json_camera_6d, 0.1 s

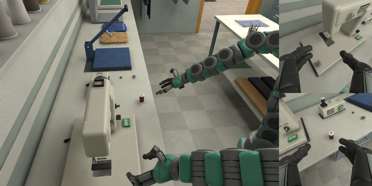R 125 -26 1209, -78 34 52, 32 -48 81, 75, tips 0 -49 146, 12 43 147, -12 43 147. L 0 244 677, -69 22 69, 52 -51 69, 73, tips 0 48 146, 12 -42 147, -12 -42 147. Camera 870, 1 -79 -61
{"right": {"position": [0.125, -0.026, 1.209], "rotation": [-0.528, -0.806, -0.268, 0.324, -0.483, 0.814], "gripper": 0.075, "thumb": [0.000, -0.049, 0.146], "index": [0.012, 0.043, 0.147], "middle": [-0.012, 0.043, 0.147]}, "left": {"position": [0.000, 0.244, 0.677], "rotation": [-0.505, -0.829, -0.239, 0.515, -0.512, 0.688], "gripper": 0.073, "thumb": [0.000, 0.048, 0.146], "index": [0.012, -0.042, 0.147], "middle": [-0.012, -0.042, 0.147]}}

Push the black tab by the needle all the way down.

{"right": {"position": [0.097, -0.015, 1.238], "rotation": [-0.516, -0.805, -0.292, 0.390, -0.524, 0.757], "gripper": 0.074, "thumb": [0.000, -0.046, 0.146], "index": [0.012, 0.045, 0.147], "middle": [-0.012, 0.045, 0.147]}, "left": {"position": [-0.028, 0.250, 0.683], "rotation": [-0.540, -0.788, -0.297, 0.407, -0.553, 0.727], "gripper": 0.074, "thumb": [0.000, 0.045, 0.145], "index": [0.012, -0.045, 0.146], "middle": [-0.012, -0.045, 0.146]}}
